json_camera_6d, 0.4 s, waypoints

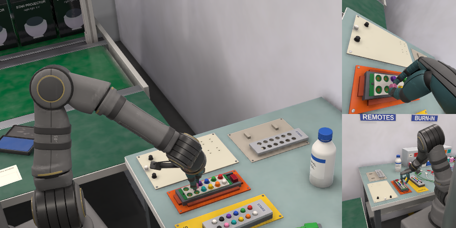R 63 175 1401, 8 82 56, 30 -56 77, 3, tips 13 27 104, 13 49 106, 5 37 60. Base. Camera 965, -8 -83 -55
{"arm": {"position": [0.063, 0.175, 1.401], "rotation": [-0.949, -0.109, 0.295, 0.305, -0.556, 0.774], "gripper": 0.003, "thumb": [0.013, 0.027, 0.104], "index": [0.013, 0.049, 0.106], "middle": [0.005, 0.037, 0.060]}, "base": [0.000, 0.000, 0.000]}

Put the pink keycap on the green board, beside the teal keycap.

{"arm": {"position": [0.065, 0.185, 1.408], "rotation": [-0.949, -0.109, 0.296, 0.305, -0.556, 0.774], "gripper": 0.000, "thumb": [0.013, 0.029, 0.104], "index": [0.013, 0.047, 0.105], "middle": [0.005, 0.037, 0.060]}, "base": [0.000, 0.000, 0.000]}
